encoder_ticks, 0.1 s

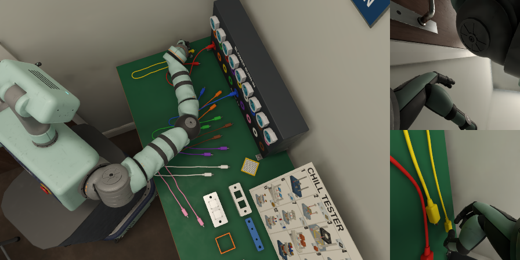R joints 87 28 -63 67 53 -57 9, 733 -15 818, 56 -31 -77, 49 87 0, 9, tips 15 24 90, 15 55 91, 6 36 62. L joints -30 23 -18 144 0 80 27, 238 229 1001, 48 -50 72, -5 -83 -55, 81, tips 13 10 103, 18 -89 104, 3 -90 105. Torso joints 137. Base. Camera 187 -480 1875, 24 20 -95, 63 -78 0
3034,2369,1329,2813,2647,1400,2155,9,15,24,90,15,55,91,6,36,62,1706,2315,1844,3684,2047,2953,2360,81,13,10,103,18,-89,104,3,-90,105,137,0,0,2048

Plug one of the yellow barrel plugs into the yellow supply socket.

3034,2362,1328,2799,2644,1409,2149,9,15,23,90,14,55,92,6,36,62,1706,2315,1844,3684,2047,2953,2361,81,13,10,103,18,-89,104,3,-90,105,137,0,0,2048
